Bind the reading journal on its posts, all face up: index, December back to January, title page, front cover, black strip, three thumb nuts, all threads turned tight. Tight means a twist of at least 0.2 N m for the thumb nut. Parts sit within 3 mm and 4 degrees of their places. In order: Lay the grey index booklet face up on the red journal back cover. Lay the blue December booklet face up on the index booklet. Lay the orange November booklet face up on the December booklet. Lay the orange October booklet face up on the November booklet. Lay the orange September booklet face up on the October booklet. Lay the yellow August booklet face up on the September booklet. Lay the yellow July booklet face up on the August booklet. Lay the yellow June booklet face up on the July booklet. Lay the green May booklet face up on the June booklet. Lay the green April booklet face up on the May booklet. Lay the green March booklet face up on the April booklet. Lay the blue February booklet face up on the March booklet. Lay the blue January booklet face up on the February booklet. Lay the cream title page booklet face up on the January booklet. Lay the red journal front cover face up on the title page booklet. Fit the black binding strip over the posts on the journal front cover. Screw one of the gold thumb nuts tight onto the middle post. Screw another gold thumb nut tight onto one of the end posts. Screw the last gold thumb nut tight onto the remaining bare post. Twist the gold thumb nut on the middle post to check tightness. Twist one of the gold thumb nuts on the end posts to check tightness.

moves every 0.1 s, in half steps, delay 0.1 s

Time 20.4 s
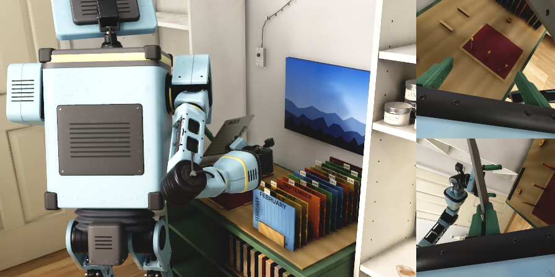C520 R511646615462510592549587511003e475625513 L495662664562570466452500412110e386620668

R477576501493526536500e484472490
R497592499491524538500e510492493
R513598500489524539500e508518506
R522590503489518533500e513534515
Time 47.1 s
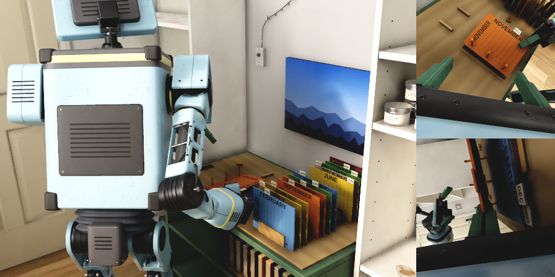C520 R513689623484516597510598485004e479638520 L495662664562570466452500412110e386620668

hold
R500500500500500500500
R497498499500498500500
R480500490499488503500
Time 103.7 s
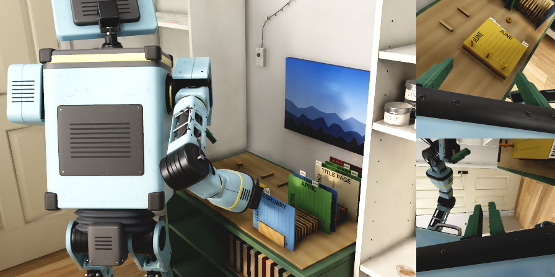C520 R501659591441519578541591508012e481611506 L495662664562570466452500412110e386620668

R578420461519478460500e499532511
R599436475516480459500e542544512
R616452488515482460500e581538510
R626468502510484459500e609526512
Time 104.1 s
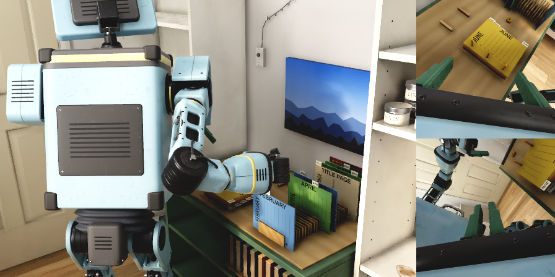C520 R520647586437528572561576523012e489618508 L495662664562570466452500412110e386620668

R629480511508486458500
R632492519503486457500
R633500523499486456500
R634506525495486458500e617494538
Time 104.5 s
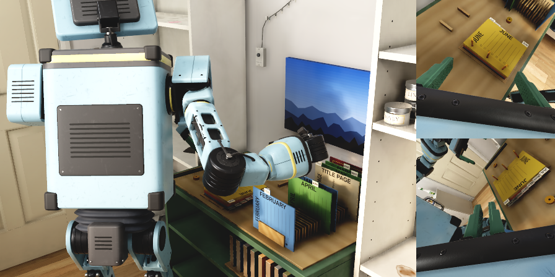C520 R550645590442549565580550534012e514618512 L495662664562570466452500412110e386620668

R636508526491486457500e613490546
R637512528488486456500
R635516529486488456500
R635522529484486457500
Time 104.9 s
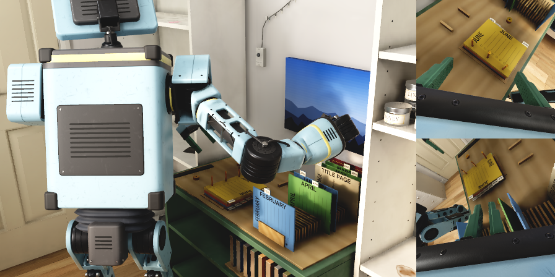C520 R579648595454571553588527540012e537614522 L495662664562570466452500412110e386620668

R634526525483484459500
R633530521484482461500
R632534519485480461500
R609532514489480464500
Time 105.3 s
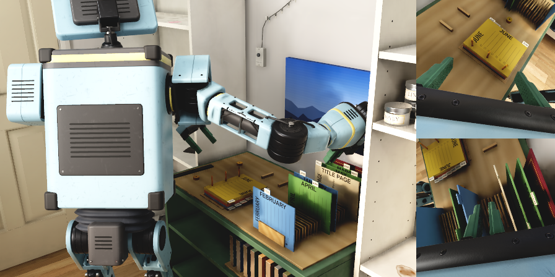C520 R606655599469587538586508551012e555607538 L495662664562570466452500412110e386620668

R580524508493482471500
R545514503496490482500
hold
R504500501
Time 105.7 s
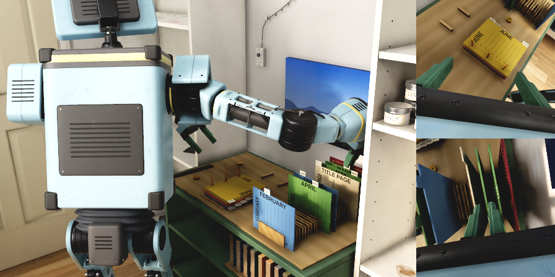C520 R614657600476591535582500557012e560604544 L495662664562570466452500412110e386620668

hold
R501502502
R500518500
R500536500
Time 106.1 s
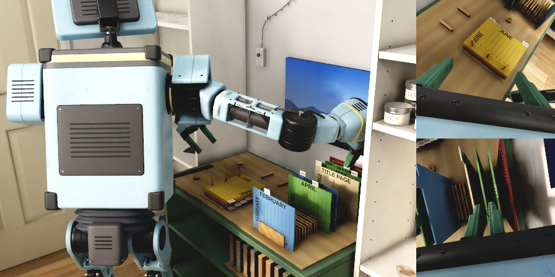C520 R614659600476591535583500556012e560605544 L495662664562570466452500412110e386620668

R500556500
R500566500
R502554499
R502536499
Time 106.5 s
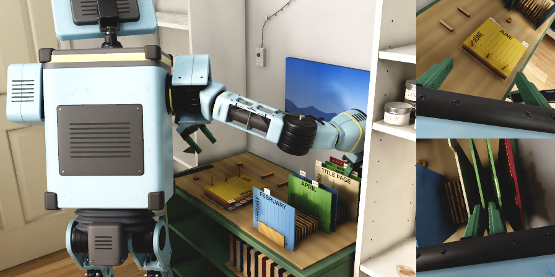C520 R614672600476591535583500556012e560609546 L495662664562570466452500412110e386620668

R500518500
hold
hold
R499500498500500500488
hold
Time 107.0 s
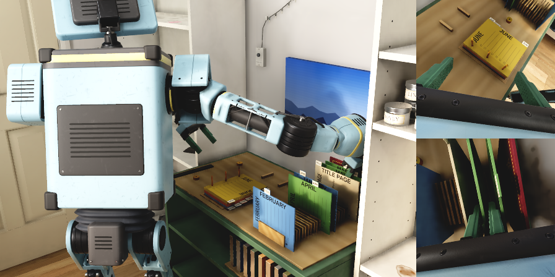C520 R614673600476591535583500556012e560610546 L495662664562570466452500412110e386620668

R500500500
hold
R497498505
R479498532e497510499
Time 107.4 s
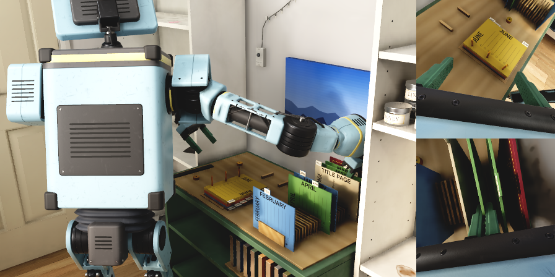C520 R614673600476591535583500556003e560610546 L495662664562570466452500412110e386620668

R463498556
R472498543
hold
hold
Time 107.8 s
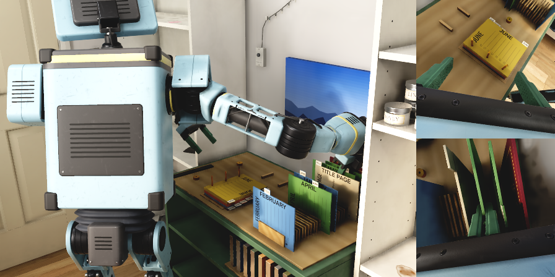C520 R609673608476591534583500556003e559611546 L495662664562570466452500412110e386620668

hold
R500500500
hold
R500500500502500499510
